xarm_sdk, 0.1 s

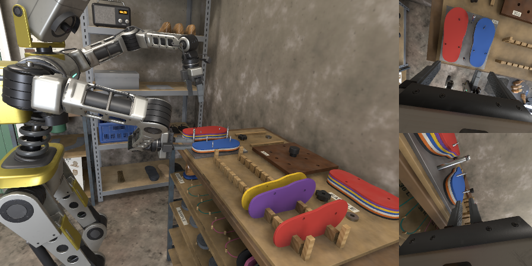R 508 -17 63, 100 -3 -7, 7 -6 100, 16. L 550 69 241, 21 1 -98, 7 -100 0, 110. Base. Camera 249 -863 439, 31 88 -35, 95 -31 7
right.set_servo_cartesian([508.0, -17.1, 62.8, 93.8, -3.5, 88.3])
right.set_gripper_position(126)
left.set_servo_cartesian([550.1, 69.1, 240.7, 180.0, -11.9, 3.9])
left.set_gripper_position(850)
base.move(0.0, 0.0, 0.0)

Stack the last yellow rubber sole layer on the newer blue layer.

right.set_servo_cartesian([491.4, -52.5, 61.8, 94.2, -11.5, 87.7])
right.set_gripper_position(219)
left.set_servo_cartesian([550.1, 68.8, 240.7, 180.0, -11.9, 3.9])
base.move(-0.1, 0.0, 0.0)
